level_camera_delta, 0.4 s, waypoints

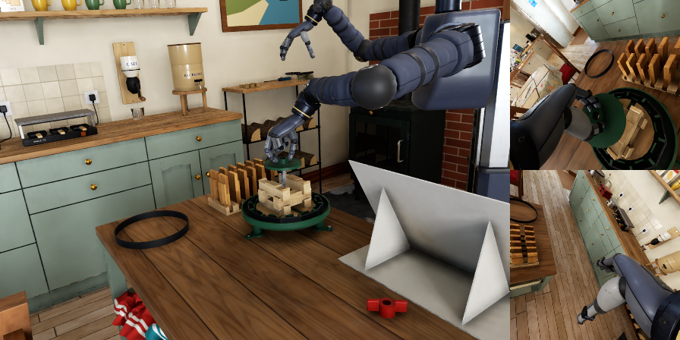R 167 66 1666, 0 100 0, -98 0 20, 96, tips 15 -12 123, 21 106 124, 4 106 125, -13 107 122, -28 104 102. L 60 339 1173, 0 100 -1, 100 0 7, 25, tips 15 -26 124, 24 -66 125, 6 -68 125, -10 -43 56, -22 -42 51. Base. Camera 560, -2 30 95, 100 7 0

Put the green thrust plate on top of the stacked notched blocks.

R501500500t500500500 L502515501498500500486t504468488i497516494m499517492r500500500l501500501 B500500500
